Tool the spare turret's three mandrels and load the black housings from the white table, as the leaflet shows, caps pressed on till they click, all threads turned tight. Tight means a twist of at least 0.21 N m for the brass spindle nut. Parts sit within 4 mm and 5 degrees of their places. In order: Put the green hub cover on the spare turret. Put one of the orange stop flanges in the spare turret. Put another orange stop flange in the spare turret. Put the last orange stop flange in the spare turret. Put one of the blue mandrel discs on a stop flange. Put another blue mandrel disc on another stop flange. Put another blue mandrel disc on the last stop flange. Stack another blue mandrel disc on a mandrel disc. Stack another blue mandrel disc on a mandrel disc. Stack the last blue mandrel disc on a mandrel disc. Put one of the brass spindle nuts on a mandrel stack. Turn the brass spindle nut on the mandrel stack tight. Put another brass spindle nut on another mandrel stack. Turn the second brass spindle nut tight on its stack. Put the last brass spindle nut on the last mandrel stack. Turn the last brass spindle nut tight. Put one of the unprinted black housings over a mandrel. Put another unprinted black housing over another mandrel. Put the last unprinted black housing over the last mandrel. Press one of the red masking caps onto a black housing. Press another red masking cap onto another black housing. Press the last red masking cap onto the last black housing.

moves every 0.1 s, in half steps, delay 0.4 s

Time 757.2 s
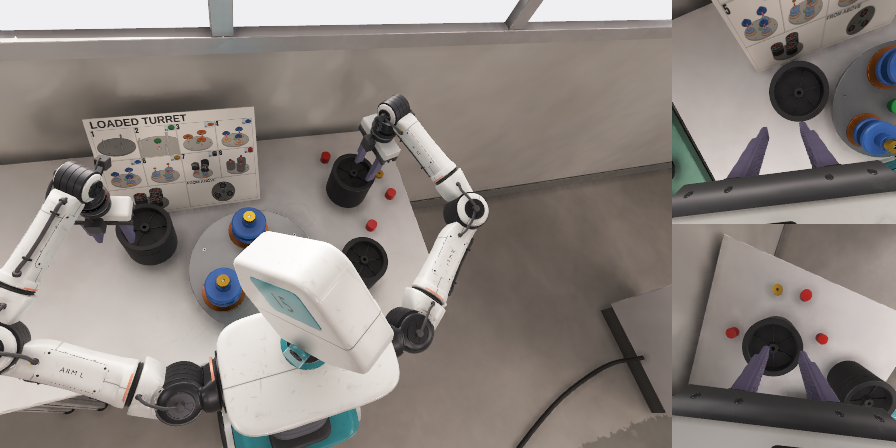C562 R578755421500600499553500415054e623702363 L421749348499600500600501508057e400701277

R548574554503456499500
R536586541503468499500
R522592527503478499500
R512576515503488499500
R504552508503494499500
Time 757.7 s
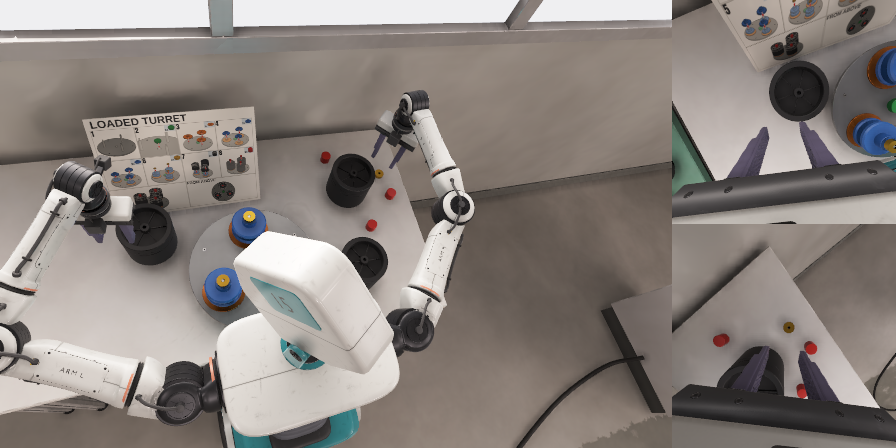C562 R596767438499600499588500453054e618709367 L421749347499600500600501509057e400701277

R499524504
hold
hold
R500500500
R500504500
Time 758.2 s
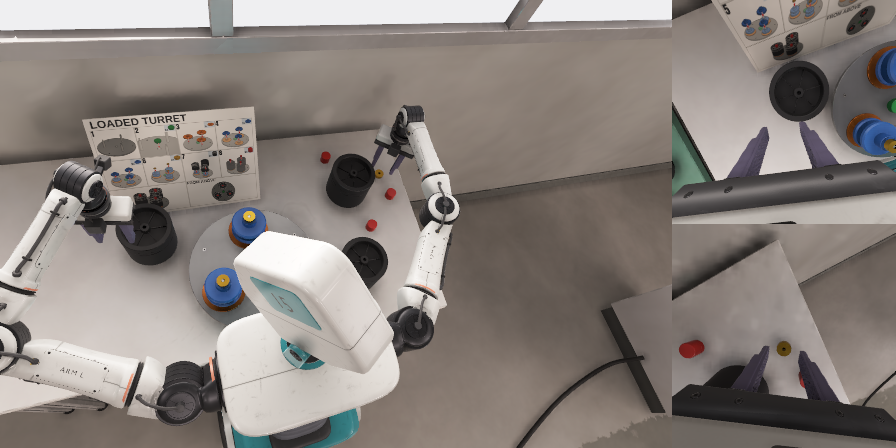C562 R601786444500600500594500467054e614718370 L421749347499600500600501508057e400701278

R503522499
R503540499
R501544498
R498538499
R500522500
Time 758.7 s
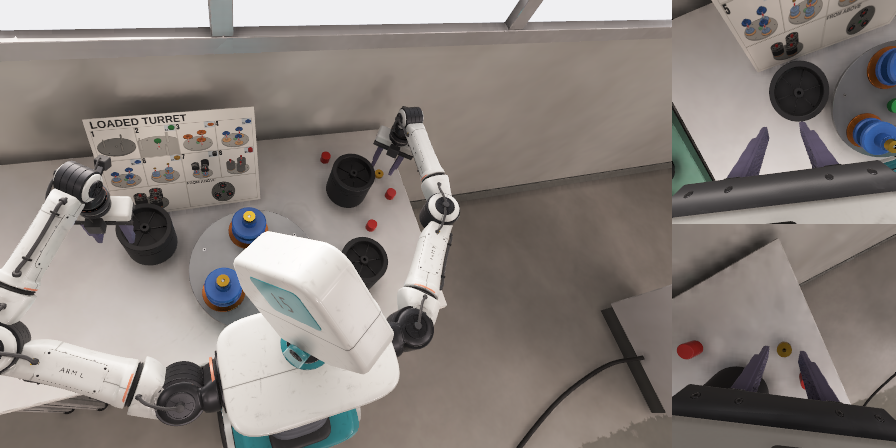C562 R601787444500600500594500467054e615719370 L421749347499600500600500508057e400701278

hold
hold
R500498500500500500460
R500498500500500500460
R500500500500500500460
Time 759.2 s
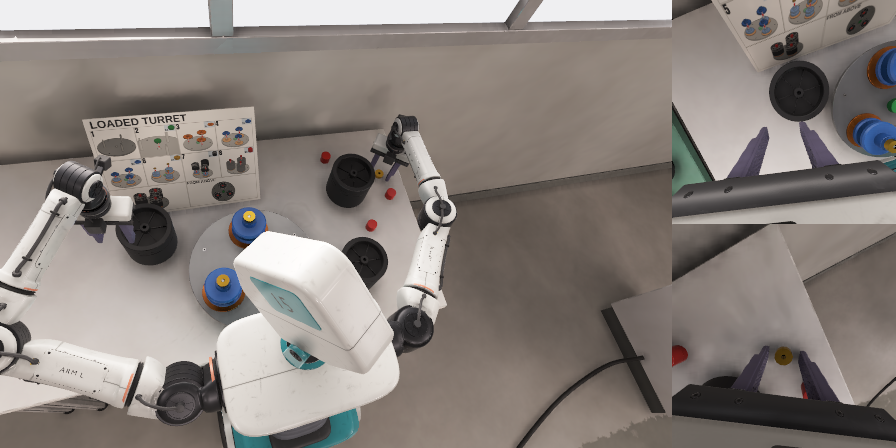C562 R601796443500600500594500467054e615723370 L421749348499600500600501508057e400701278

hold
hold
R500500500500500500460
hold
hold
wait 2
